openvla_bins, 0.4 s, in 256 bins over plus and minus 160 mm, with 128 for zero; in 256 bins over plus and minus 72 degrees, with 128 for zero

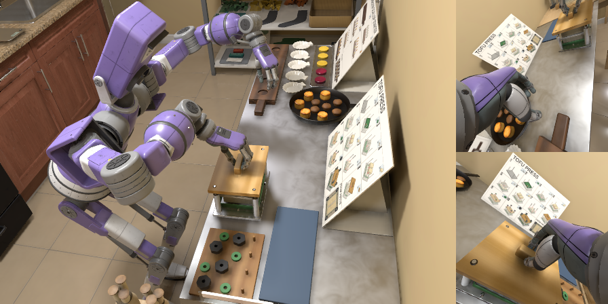R 37 27 1184, 27 75 60, 94 -9 -32, 15, tips 15 28 125, 22 58 125, 4 59 125, -13 60 121. L 143 -261 1488, 11 76 64, -52 -51 69, 42, tips 15 -18 125, 23 -76 125, 6 -75 126, -10 -40 66. Base. Camera 936, -10 -75 -65

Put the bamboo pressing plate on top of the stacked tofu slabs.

129 139 137 128 128 128 1 128 128 128 128 128 128 128 128 128 128 128 128 128 128 128 128 128 128 113 128 128 128 128 128 128 128 128 128 128 128 128 128 128 128
